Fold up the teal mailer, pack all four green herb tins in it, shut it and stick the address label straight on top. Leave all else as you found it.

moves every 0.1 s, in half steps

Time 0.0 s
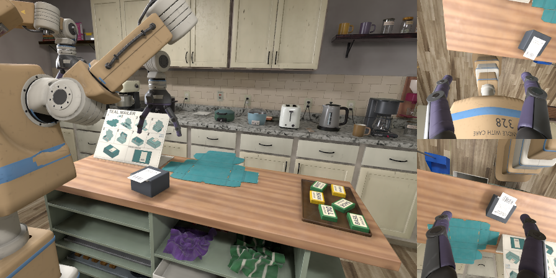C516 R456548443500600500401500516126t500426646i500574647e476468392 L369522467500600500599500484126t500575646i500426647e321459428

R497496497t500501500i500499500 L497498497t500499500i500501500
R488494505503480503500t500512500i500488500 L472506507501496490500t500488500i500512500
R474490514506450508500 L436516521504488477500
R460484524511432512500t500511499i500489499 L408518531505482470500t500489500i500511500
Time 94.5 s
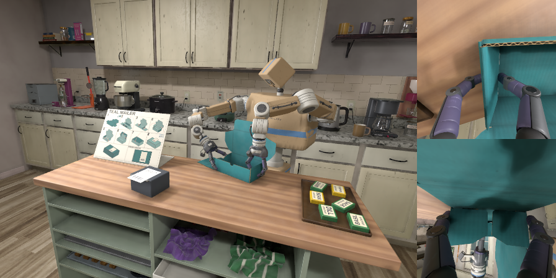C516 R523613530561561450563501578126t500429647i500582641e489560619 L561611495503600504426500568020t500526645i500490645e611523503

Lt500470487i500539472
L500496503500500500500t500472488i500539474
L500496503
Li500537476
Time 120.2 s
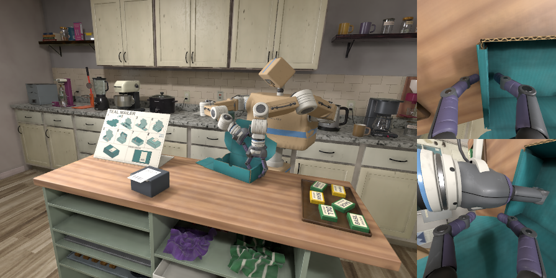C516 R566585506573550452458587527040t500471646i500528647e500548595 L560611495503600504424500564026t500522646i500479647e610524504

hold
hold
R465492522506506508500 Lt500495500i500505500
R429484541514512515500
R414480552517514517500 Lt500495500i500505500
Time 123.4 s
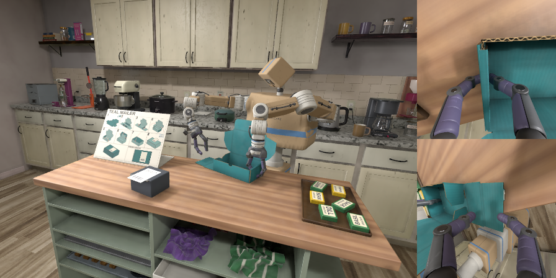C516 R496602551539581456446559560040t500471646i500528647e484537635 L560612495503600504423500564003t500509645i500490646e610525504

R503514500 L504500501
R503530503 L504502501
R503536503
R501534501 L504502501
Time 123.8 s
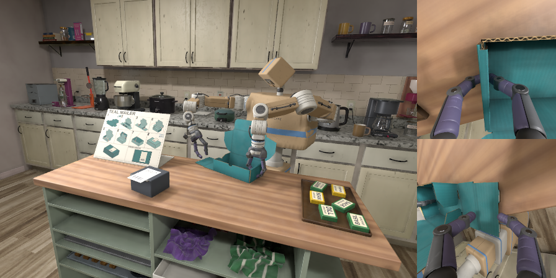C516 R496609551540581456446559560040t500471646i500528647e484539634 L560612495503600504423500564002t500509645i500490646e610525504

R510520495
R516504488
R518498489
R515496492i500501501
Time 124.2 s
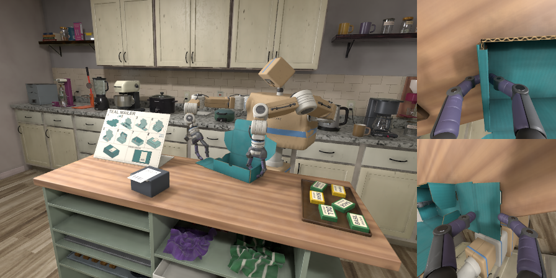C516 R497610549539581456446558560042t500471646i500530646e484541633 L560612495503600504423500564002t500509644i500490646e610525504

R512492495 L504502501
R510486495500500500500
R511480494504500504500i500495500
R514476491509500508500
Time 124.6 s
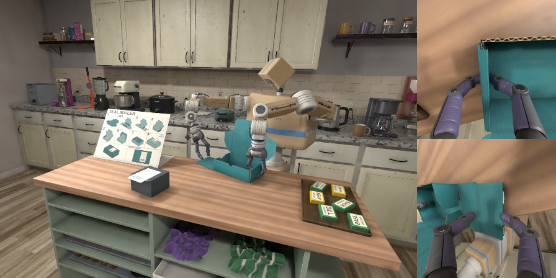C516 R498608548537583459444555562046t500471646i500534648e485539631 L560612495504600504423500564002t500509644i500490646e610525504

R519472487515500513500i500491499
R523468483519500517500i500489499
R527468478522500520500i500488498
R531470474524500521500i500486498
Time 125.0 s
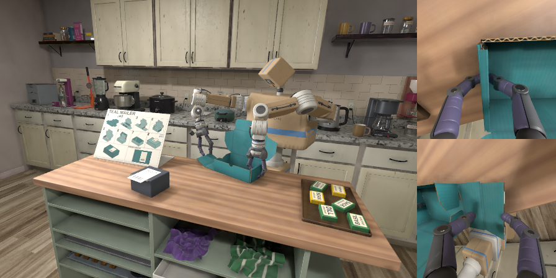C516 R501602545525593472438537569048t500471646i500536648e488531621 L560612495504600504423501564002t500508644i500490646e610525504

R535472472524500521500i500484497
R535478472522500520500i500482497e551452415
R526486480515500513500i500481496e542462441
R512494492i500482497e520480478
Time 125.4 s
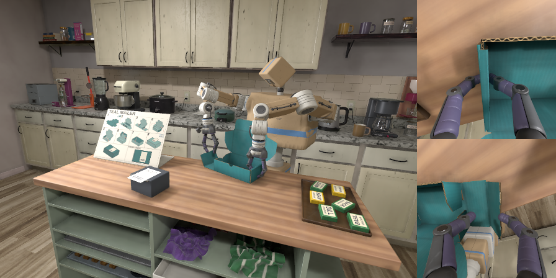C516 R506598542512598486435519573040t500471646i500528646e497521605 L561612495503600504423500564002t500508644i500490646e610525504

R493500507496500496500i500485497e492500515
R480502520488500489500
R471498527481500483500i500493499
R471496530476500479500i500497500
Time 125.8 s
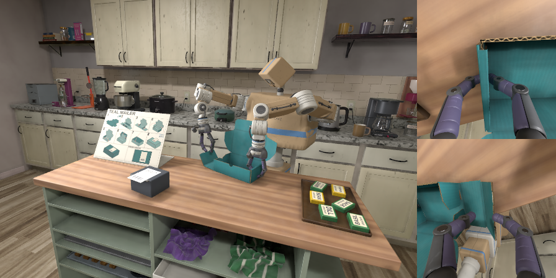C516 R501599545521595477437532571030t500471646i500518644e492523614 L560612495504600504423500564002t500508644i500490646e610525504

R469512532475500478500i500501501
R471532530476500479500i500503501
R478548525476500479500i500508502
R487550515478500480500i500509502
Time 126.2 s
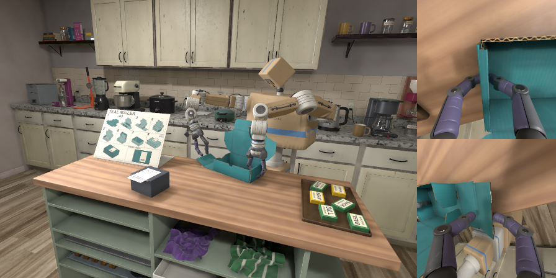C516 R496607551536584460444554563034t500471646i500522646e485533630 L560612495503600504423500564002t500508644i500490646e610525504

R507532498487500488500
R525508484493500496500i500504500
R530488481499494501500 Lt500474484i500541471
R529472485503490503500
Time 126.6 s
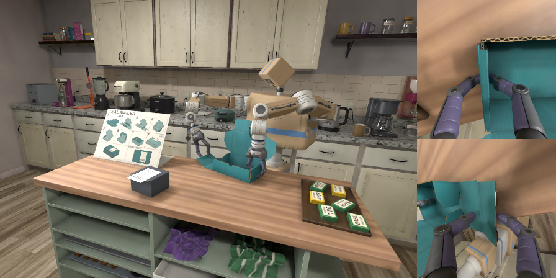C516 R500608548540582458444558559039t500471646i500527647e485538632 L560612495503600504423500564002t500509644i500490646e610525504

R530448478
R532430472
R538428469503498503500
R545430465506498505500
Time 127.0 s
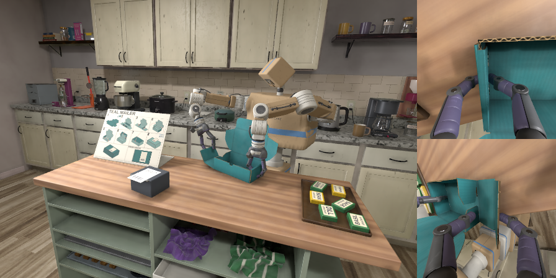C516 R506594542539583461441556559042t500471646i500530647e486531626 L560612495503600504423500564002t500508644i500490646e610525504

R553440458509500508500
R558448452511500512500
R561460449512500513500i500497500
R565470448515500513500
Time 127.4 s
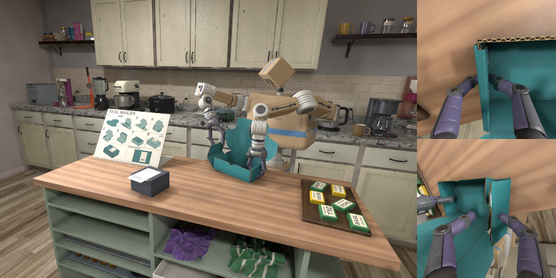C516 R518585532532589468437545563042t500471646i500530647e493521612 L560612495503600504423500564002t500508644i500490646e610525504

R569482446513500512500i500496500
R561490452508500509500
R510488498i500496500
R452484546496500496500
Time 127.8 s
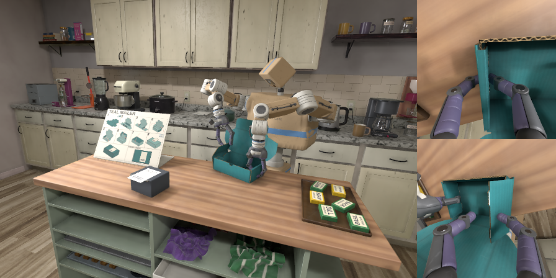C516 R522582529528592472435540565039t500471646i500527647e499516604 L560612495503600504423500564002t500508644i500490646e610525504

R426492568491500492500
R421502572490500491500
R424510569491500489500i500500499
R426516568489500488500i500502500
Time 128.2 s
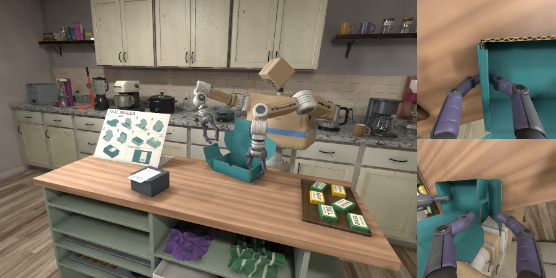C516 R507583542534587466438548562038t500471646i500526646e491520619 L560612495503600504423500564002t500509644i500490646e610525504

R432526562489500488500i500502500
R433540561488500487500
R442558550485500487500
R457574540485500487500
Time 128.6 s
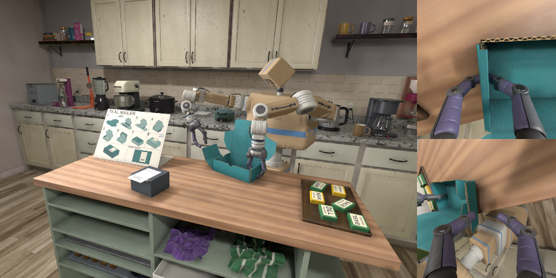C516 R493594554543579457444561556040t500471646i500527647e485530635 L560612495503600504423500564002t500509644i500490646e610525504

R488580513486500485500
R516576490486500485500
R535542472491500492500
R542510465e499510477
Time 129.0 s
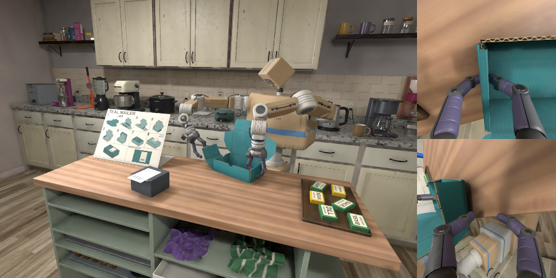C516 R496607551550572451449569551040t500471646i500528647e484541637 L560612495503600504423500564002t500509644i500490646e610525504

R544490462
R545482465
R542476468
R542472468
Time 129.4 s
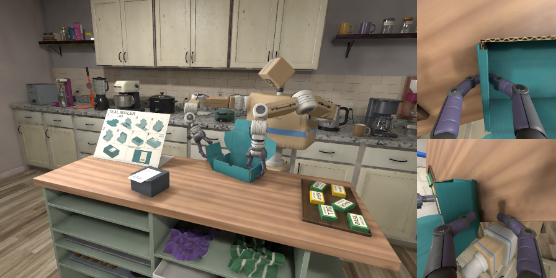C516 R505603543549572451449569551039t500472646i500528647e484540632 L560612495503600504423500564002t500509644i500490646e610525504

R542472468
R542476468500500503500
R543480466502500504500t500499500
R545482465506500505500
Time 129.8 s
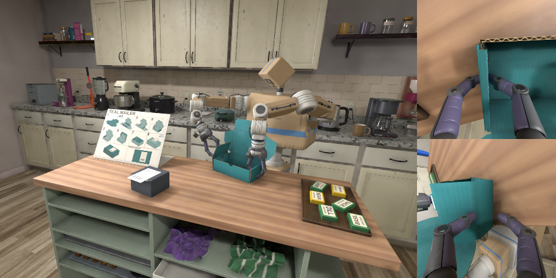C516 R513599536548574452448568552038t500473646i500528647e485539626 L560612495503600504423500564002t500509644i500490646e610525504

R545486465517500517500t500498500
R543490466529498531500
R536500471538494542500t500495501
R526510480543490548500
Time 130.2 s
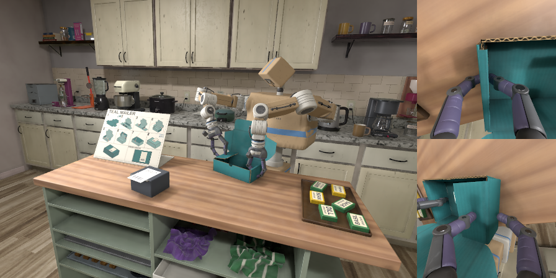C516 R520599529530591472433541562039t500472646i500528647e494528607 L560612495503600504423500564002t500509644i500490646e610525504

R512524489538490544500t500496501
R503538497534492538500 Li500541470
R499550501533494529500
R500550500534498522500
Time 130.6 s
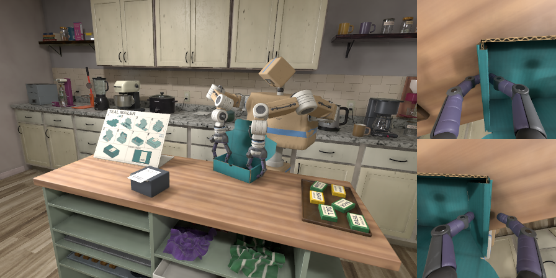C516 R520608529507600498424507564043t500469646i500528647e512524586 L560612495503600504423500564002t500509644i500490645e610525504

R501530499521500513500
R503506500506500505500t500502500 L503502503
hold
Rt500503500
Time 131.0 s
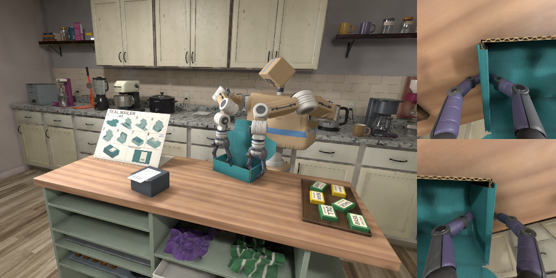C516 R521610528504600504424500564043t500468646i500528647e522526579 L560612495503600504423500564002t500509644i500490645e610525504

hold
Rt500504499
Rt500502499i500497500 Lt500476486i500538474
Rt500501500i500495500 L503500503t500489495i500519491
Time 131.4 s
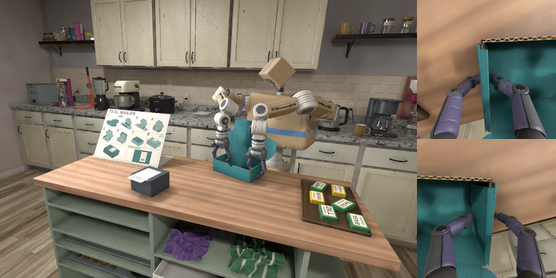C516 R521610528504600504424500564041t500469646i500526647e522526579 L560612495503600504423500564003t500509645i500490645e610525504

Ri500495500 L503498503t500501500i500500501
Ri500495500 Lt500502500i500498500
Rt500501500i500495500 L503498503t500504500i500496500
Ri500495500 L503472503t500513500i500487500
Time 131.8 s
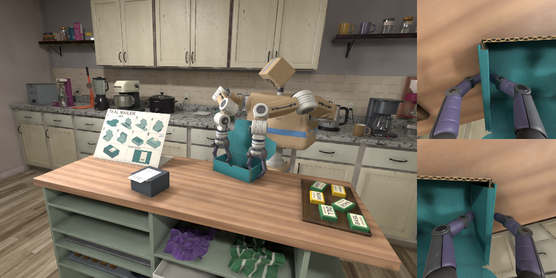C516 R520610528504600504424500564035t500469646i500520647e522526579 L560611495503600504424500564010t500513645i500487646e610525504

Ri500495500 L503436503t500519500i500482500
Ri500495500 L501416511503500505500i500487500
Ri500495500 L496414520509500514500t500506500i500493500
R502500504i500495500 L491436532519500524500t500500501
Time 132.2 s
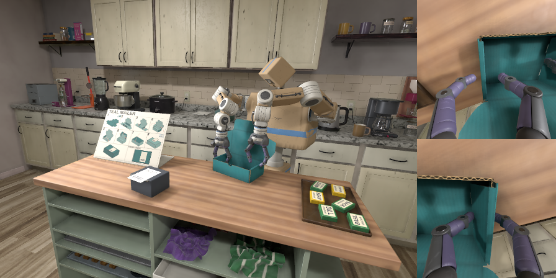C516 R520610528504600504424500564030t500469646i500516647e521526579 L559594498496600508424491564041t500530645i500472646e614515504

Rt500502499i500498499 L481458542528500538500
R503502503t500516495i500481491 L475474550533500545500
R503506503t500527490i500466480 L469476556534500546500
R502504504t500532486i500459472 L460480563535502542500
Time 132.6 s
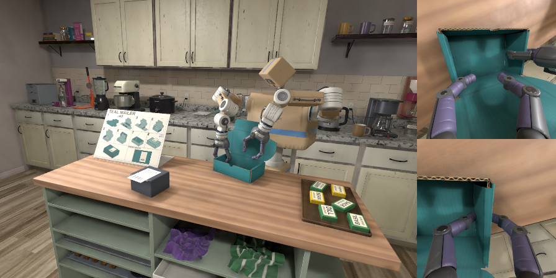C516 R520611528503600504424500565018t500475644i500510644e521527579 L552588509465589530433454558040t500529646i500472646e631519489

Rt500528488i500463475 L451484571537504540500
Rt500528488i500463475 L442490577535508539500
Rt500526489i500464476 L441494579535510536500
Rt500523490i500470480 L441494579533510535500
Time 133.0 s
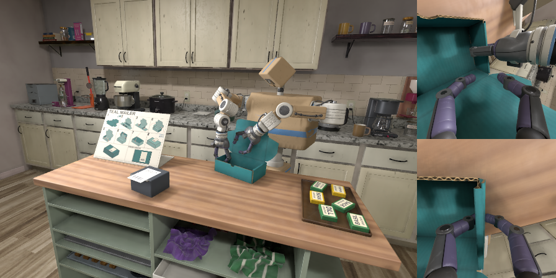C516 R520611528503600504424500564003t500482643i500502641e521527579 L539586526447566553453425546040t500529646i500472646e633533484

L441494579533510535500
L458496556524508524500
L483500525511502512500
R502498504
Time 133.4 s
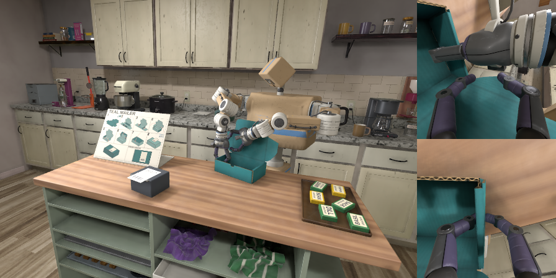C516 R520611528503600504424500564003t500483643i500502642e521527579 L532585535441550563466413537040t500529646i500472646e630545485

hold
hold
L500498503
R500498506
R499498507 L498498506
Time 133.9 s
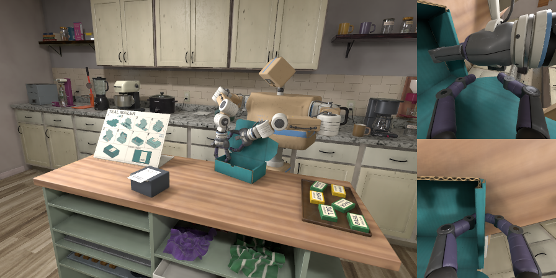C516 R520611528503600504424500564003t500483643i500502643e521527579 L532585535441550563466413537040t500529646i500472646e630545485

R499498507
hold
hold
hold
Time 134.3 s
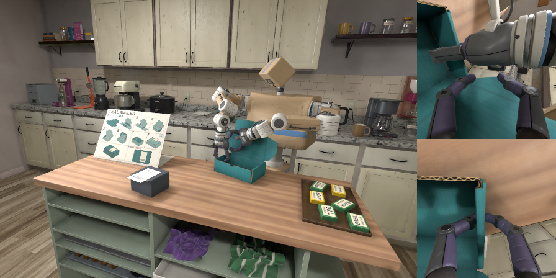C516 R520612529503600504424500564003t500483643i500502643e521527579 L531585535441550563466413537040t500529646i500472646e630545485

L489504512
L476510521
L472514526
L477516523
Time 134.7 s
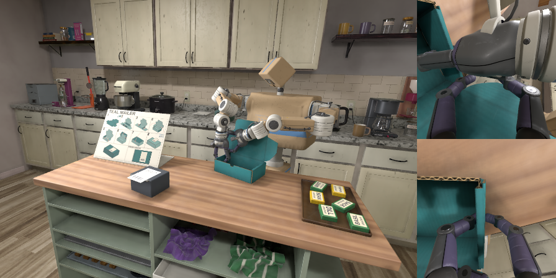C516 R520612529503600504424500564003t500483643i500502643e521527579 L526588540441550564466413537040t500529646i500472646e625546488

R503500505t500524488 L488520513
R503502505 L502522504500500500500
R502502504 L507520498
R502504504 L508520497i500498501
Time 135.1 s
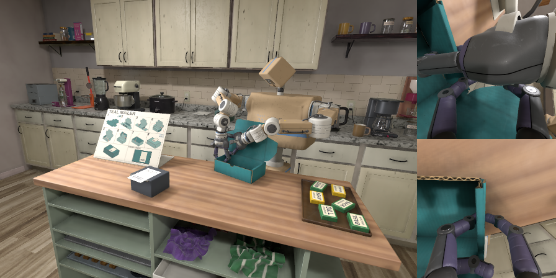C516 R520612529503600504424500565003t500483643i500502642e520527579 L526592540441550564467413537033t500529646i500479645e624549489

L510524495i500494502
L511526494i500489503
L508520497i500483504
L506514500i500477505
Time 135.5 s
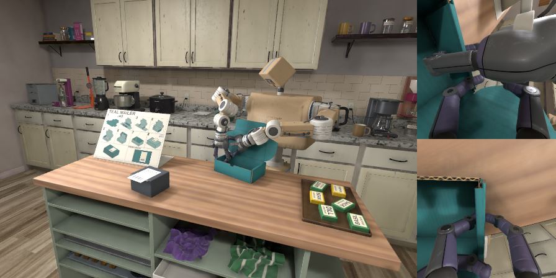C516 R520612529503600504424500565003t500483643i500502642e520527579 L527594539441549564467413537024t500529646i500488643e625550489

Li500473505
Li500469505
Li500466505
Rt500517492i500478487 L504514501i500463505
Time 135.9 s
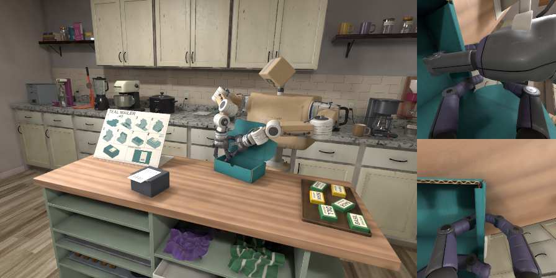C516 R520612529503600504424500565003t500483643i500502642e520527579 L527594539441549564467413537026t500529646i500487643e625550488

R502500504t500505498i500493497 L506522500i500461504
R502498504t500499500i500501500 L507528498i500458504
Rt500497500i500503500 L510532495i500455504
R503498503t500497499i500504500 L511534496i500452503
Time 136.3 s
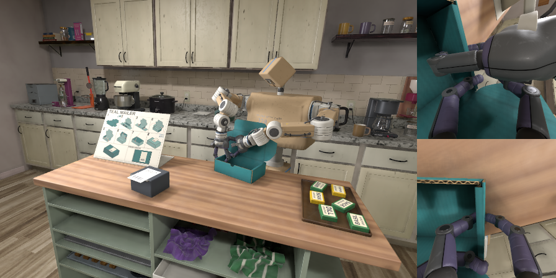C516 R520612529503600504424500565008t500480644i500504643e521527579 L528595538440549564468413537025t500529646i500487643e626551488

Rt500498500 L508532499i500448502
Rt500501500 Li500445502
Rt500504500 Li500441501
Rt500506499 Li500440501
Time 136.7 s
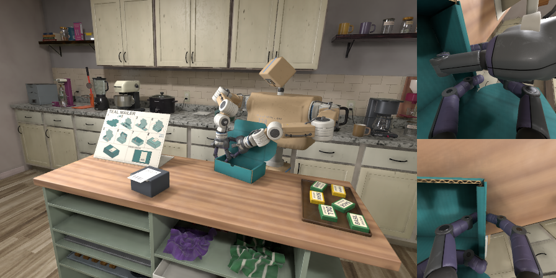C516 R520612529503600504424500564009t500481643i500506643e521527579 L528596538440549564468413537025t500529646i500488642e626551488

Rt500503500i500506501
Rt500501501i500509502
L503528503
hold
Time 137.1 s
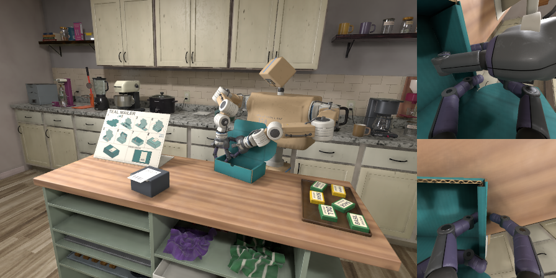C516 R520612529503600504424500564017t500482644i500515644e521527579 L528596537440549564468413537025t500529646i500487642e626551488

Rt500501500
hold
R497498503
Rt500502500
hold
hold
Rt500502499
R497500503
hold
hold
Rt500503499
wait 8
Rt500503498
hold
hold
hold
Rt500499501i500503502 L503526503t500499500i500450504
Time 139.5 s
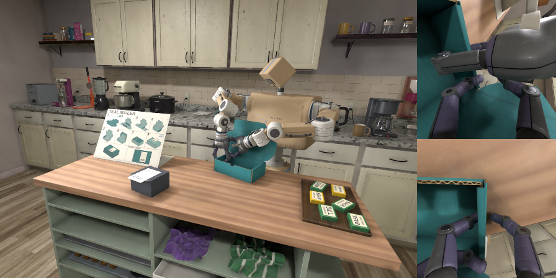C516 R520612529503600504423500564017t500482644i500515645e521527579 L528596537440549564468413537025t500529646i500487642e626551488

Rt500496502i500500502 L502518504t500495500i500482506
Rt500495502i500499502 L499506507t500495500i500490505
Ri500497501 L496494510t500495500i500492505
Ri500495500 L495482512t500498500i500494504
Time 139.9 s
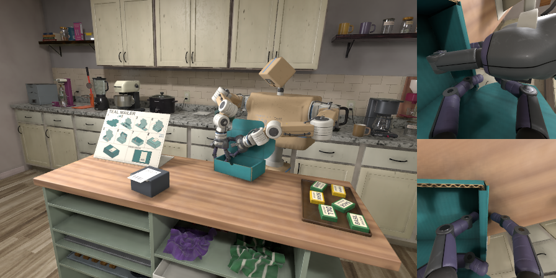C516 R520612529503600504424500564021t500477646i500515647e521527579 L527595538441550563466413537021t500523646i500485645e625551488

Ri500495500 L495474512t500494498i500501500
Ri500494500 L500468506t500498500i500496501
R503500505i500495500 L520458483501498499500
R503504503i500494500 L543446458505496497500
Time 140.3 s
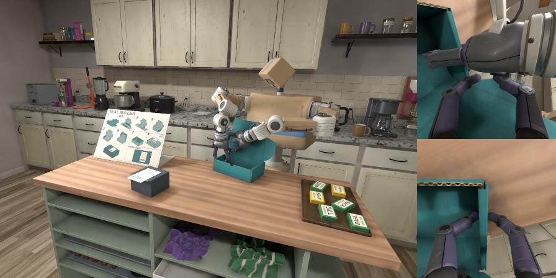C516 R520612529503600504424500564015t500477646i500509647e520527579 L529587536441550563465413536023t500521646i500481646e627547487

Ri500498499 L550446437514494491500
Rt500508498i500488494 L548446425523488483500
Rt500520493i500474485 L544440426531482477500
Rt500529486i500464473 L539432438538478472500
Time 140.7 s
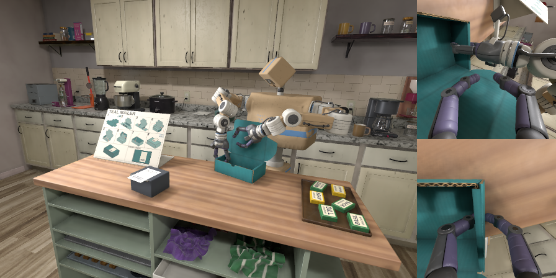C516 R520613529503600504424500564004t500482645i500502644e521527579 L539574520440546565450414514024t500521646i500480647e639542481

Rt500528485i500465472 L533424454545476467500
Rt500528485i500464472 L526420470549472466500
Rt500527486 L520424480549472466500
L519424485550472464500
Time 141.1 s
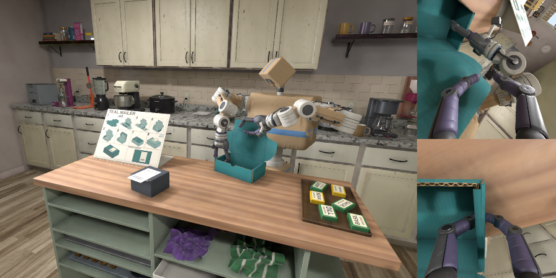C516 R520613529503600504424500564003t500483644i500502644e521527579 L545558513436537568432432473024t500521646i500480647e645540479

L519428490549472463500
L525434496547472464500
L533452511549472466500
L543474527550472464500
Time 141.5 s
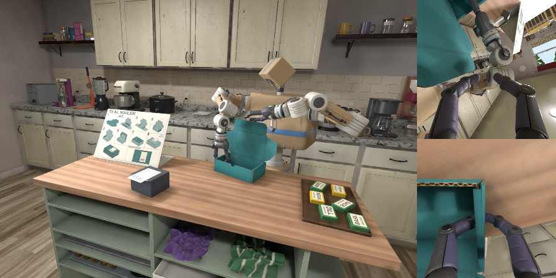C516 R520613529503600504424500564003t500483644i500502644e521527579 L551546513431530565428469438024t500521646i500480647e651542478

L549496544549472466500
L552512553545474467500
L535510539528486480500
hold
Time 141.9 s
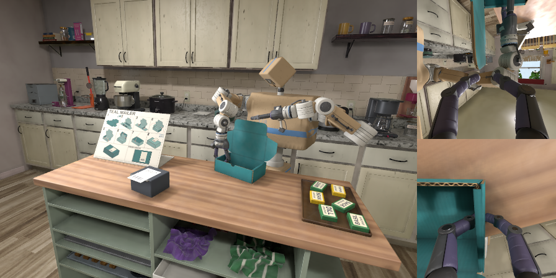C516 R520613529503600504424500564003t500483644i500502644e521528579 L560547521426527562436500424024t500521646i500480647e662552477

L499500504501500499500
hold
hold
hold
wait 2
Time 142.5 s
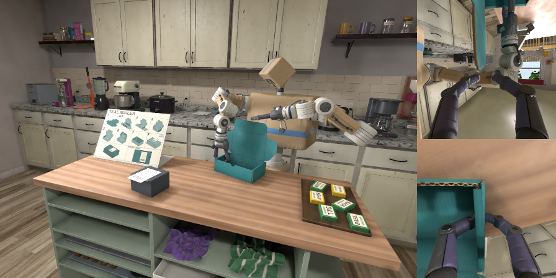C516 R520613529503600504424500564003t500483644i500502644e521528579 L559547521426527562436500423024t500521646i500480647e662552477

R502496507
hold
hold
hold
